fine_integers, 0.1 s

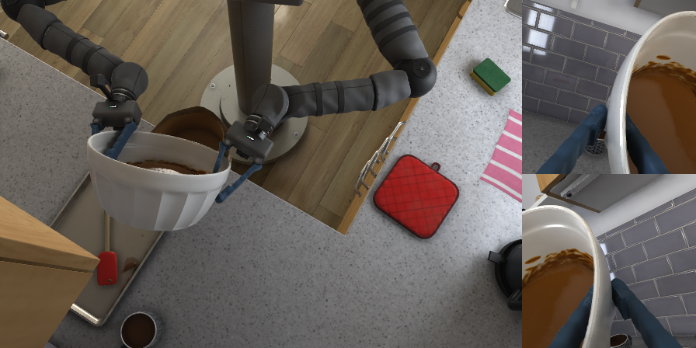R 641 -250 1191, 94 2 34, 7 -99 -14, 5. L 685 3 1188, 91 -41 9, -41 -90 12, 6. Camera 883 115 2120, -26 -2 -97, -10 100 0
64072,-24986,119106,-17315,1048,-24491,496,68450,283,118814,18725,-2821,19893,581

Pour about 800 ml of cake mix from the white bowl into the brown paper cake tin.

64072,-24795,120058,-16723,976,-24767,4,68388,-20,119875,18283,-2612,19967,9
